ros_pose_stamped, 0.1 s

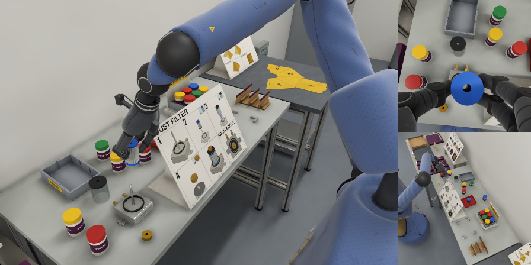R 640 131 259, 39 8 -92, 21 -98 0, 31, tips 0 -27 176, 15 28 178, -15 25 178. Base. Camera 46 486 774, 56 -60 -56, -72 -69 1
pose: {position: {x: 0.6397, y: 0.1313, z: 0.2587}, orientation: {x: -0.974, y: -0.101, z: -0.202, w: 0.021}}
gripper: {position: 0.0306}
thumb: {thumb_x: 0.0000, thumb_y: -0.0266, thumb_z: 0.1762}
index: {index_x: 0.0152, index_y: 0.0277, index_z: 0.1779}
middle: {middle_x: -0.0152, middle_y: 0.0254, middle_z: 0.1777}
base: {forward: 0.0000, left: 0.0000, turn_left: 0.000}

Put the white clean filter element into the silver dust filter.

pose: {position: {x: 0.6495, y: 0.1456, z: 0.2145}, orientation: {x: -0.973, y: -0.103, z: -0.206, w: 0.025}}
gripper: {position: 0.0157}
thumb: {thumb_x: 0.0000, thumb_y: -0.0137, thumb_z: 0.1722}
index: {index_x: 0.0152, index_y: 0.0158, index_z: 0.1748}
middle: {middle_x: -0.0152, middle_y: 0.0168, middle_z: 0.1754}
base: {forward: 0.0001, left: 0.0000, turn_left: 0.000}
